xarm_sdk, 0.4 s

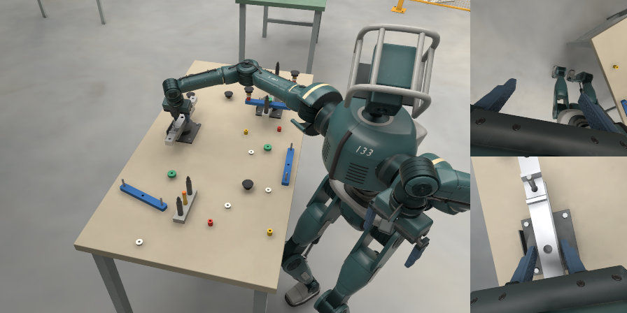R 338 -701 79, -24 -24 -94, -70 71 0, 43. L 289 300 343, 0 0 -100, 0 -100 0, 110. Base. Camera 858 547 1065, -40 -63 -67, -85 53 1
right.set_servo_cartesian([338.1, -700.9, 79.0, -179.7, -20.1, -135.6])
right.set_gripper_position(333)
left.set_servo_cartesian([289.1, 300.1, 343.4, 180.0, 0.0, 0.0])
left.set_gripper_position(850)
base.move(0.0, 0.0, 0.0)

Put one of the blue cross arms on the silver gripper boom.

right.set_servo_cartesian([336.6, -701.3, 78.9, -179.7, -20.0, -135.7])
right.set_gripper_position(414)
left.set_servo_cartesian([289.1, 299.9, 343.6, 180.0, 0.0, 0.0])
base.move(-0.1, 0.0, 0.0)
